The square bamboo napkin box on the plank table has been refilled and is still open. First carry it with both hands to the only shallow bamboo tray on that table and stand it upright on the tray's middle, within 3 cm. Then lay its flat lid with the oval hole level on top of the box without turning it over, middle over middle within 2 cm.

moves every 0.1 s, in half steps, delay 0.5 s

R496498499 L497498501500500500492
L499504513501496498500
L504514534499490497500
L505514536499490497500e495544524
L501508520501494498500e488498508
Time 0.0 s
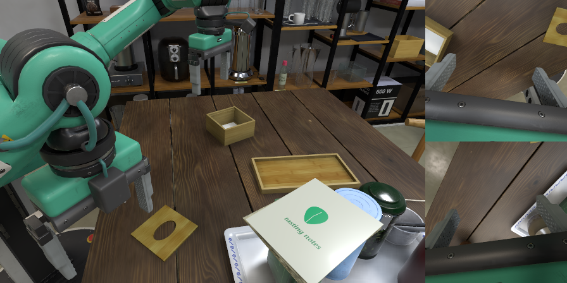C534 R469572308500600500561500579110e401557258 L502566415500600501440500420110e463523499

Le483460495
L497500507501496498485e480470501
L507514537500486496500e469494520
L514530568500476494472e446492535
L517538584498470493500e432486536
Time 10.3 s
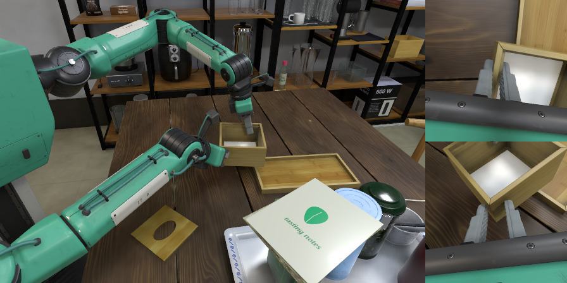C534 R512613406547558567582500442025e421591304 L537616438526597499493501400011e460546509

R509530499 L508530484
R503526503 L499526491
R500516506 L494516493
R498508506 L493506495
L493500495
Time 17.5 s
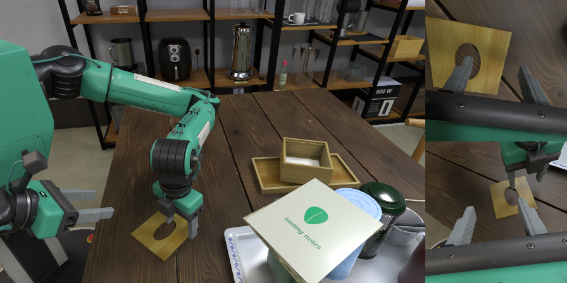C534 R447599346557558559572500431060e370645295 L482634356500600500578500438065e495597446

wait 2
L497502501
L499506502
L499508502
L500510500
L498510499
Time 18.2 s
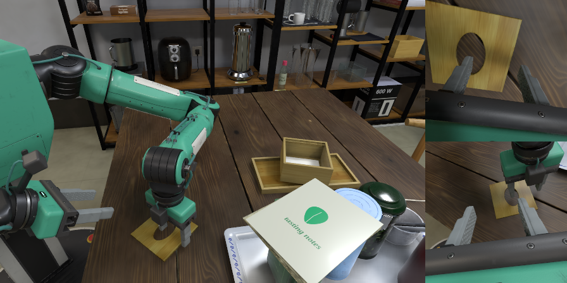C534 R447599346557558559572500431060e370645295 L479636354500600500578500438065e494600444

L498508499
L497508501
L497510501
L498510499
L498508499
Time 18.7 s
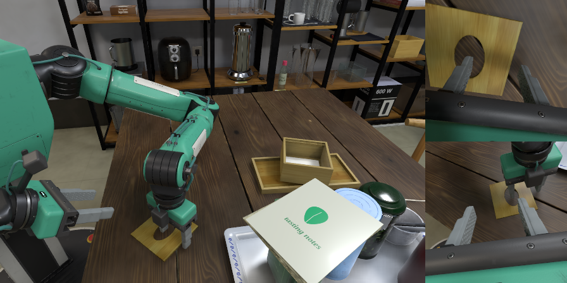C534 R447599346557558559572500431060e370645295 L479638354500600500578500438065e494600444

L498498499
hold
hold
hold
hold
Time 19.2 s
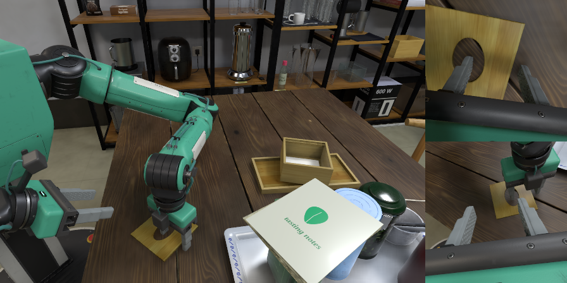C534 R447599346557558559572500431060e370645295 L479641355500600500578500438065e493601445

hold
L498500499500500500460
L498500499501500498460
L498500499501500498460
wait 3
L498502499500500500460
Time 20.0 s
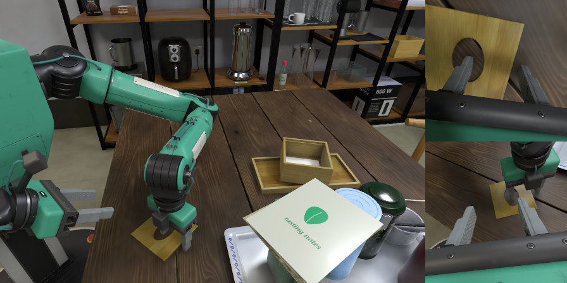C534 R447599346557558559572500431060e370645295 L479640355500600500578500438065e493601445

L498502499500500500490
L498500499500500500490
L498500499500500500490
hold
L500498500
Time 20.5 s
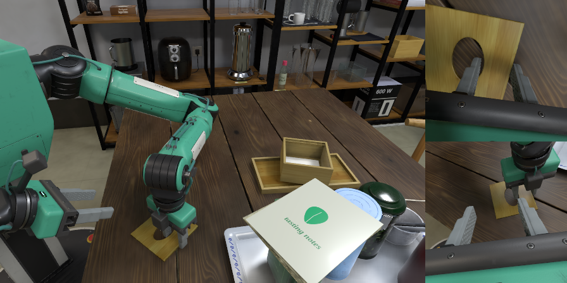C534 R447599346557558559572500431060e370645295 L479640355500600500578500438041e493601445

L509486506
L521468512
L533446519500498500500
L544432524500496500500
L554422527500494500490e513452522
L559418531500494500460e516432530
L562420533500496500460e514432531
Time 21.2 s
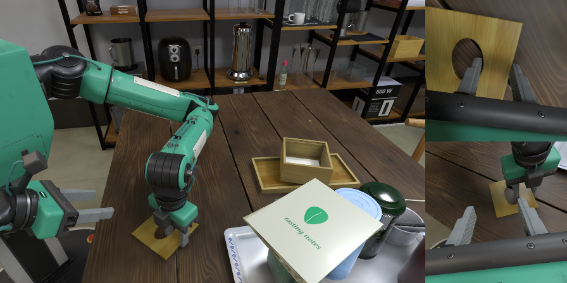C534 R447599346557558559572500431060e370645295 L481639355500600500578500438040e494601445

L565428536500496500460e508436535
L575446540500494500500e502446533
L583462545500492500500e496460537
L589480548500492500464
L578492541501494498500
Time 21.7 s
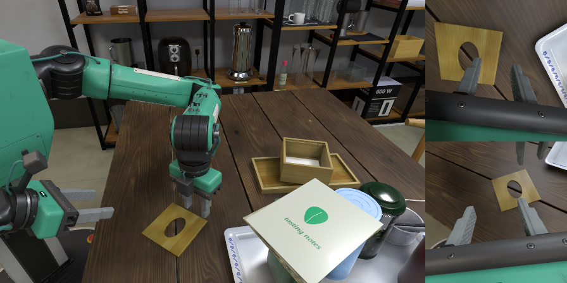C534 R447599346557558559572500431060e370645295 L494620362500600500581500441042e497589452

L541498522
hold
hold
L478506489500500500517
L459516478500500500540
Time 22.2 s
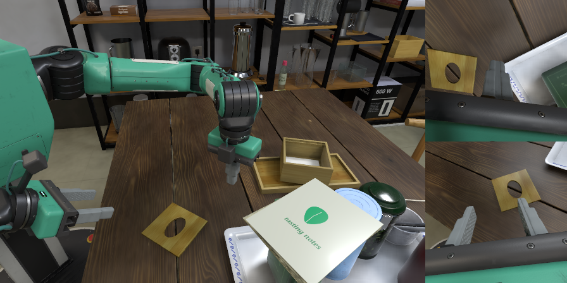C534 R447599346557558559572500431060e370645295 L516610374499600500584501446000e497576461

L440526466500502500540
L425534460500502500540
L421538456500502500523
L421542456
L424548457500502500500
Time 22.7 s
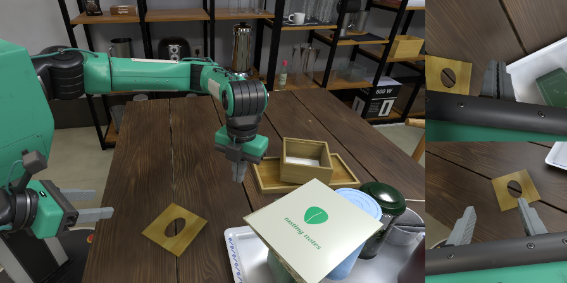C534 R447599346557558559572500431060e370645295 L517611374500600500584500446012e496576463

L429552462
L443554469e500528468
L459552478
L475542488
L484530492
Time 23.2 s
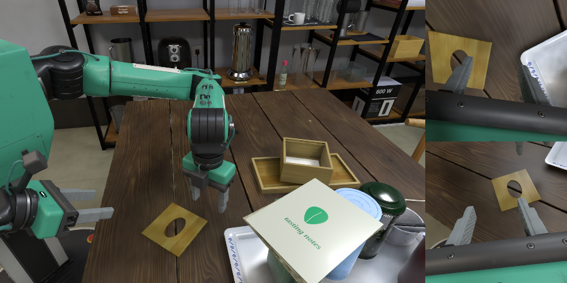C534 R447599346557558559572500431060e370645295 L498621363500600500584500445065e497583455

L491516496
hold
hold
hold
L499500502501502498500
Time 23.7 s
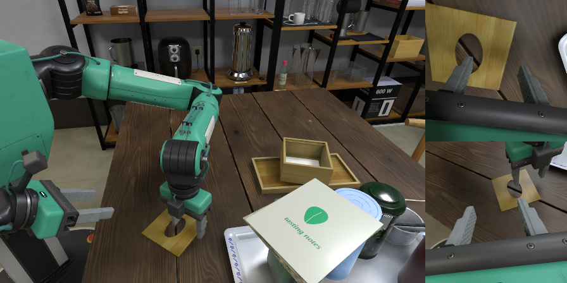C534 R447599346557558559572500431060e370645295 L487635357500600500583500444065e497590449

L499504502
L497508503
L497510503
L497510501
L498508499
L498508499
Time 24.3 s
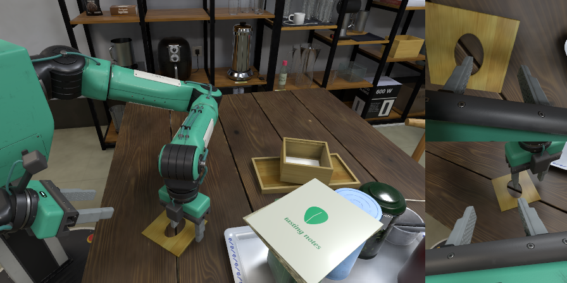C534 R447599346557558559572500431060e370645295 L486637357500600500583500444065e497592449

L498508499
L498510499
L498510499
L498498499
hold
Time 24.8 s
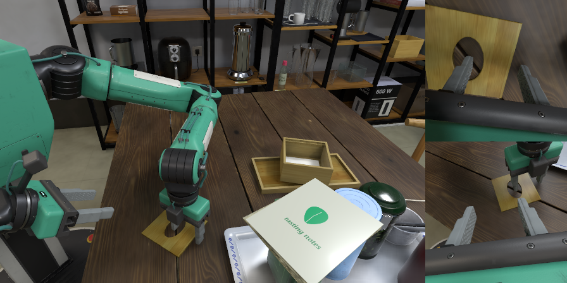C534 R447599346557558559572500431060e370645295 L486639357500600500583500444065e496593449

hold
L497498501
hold
hold
L498500499500500500460
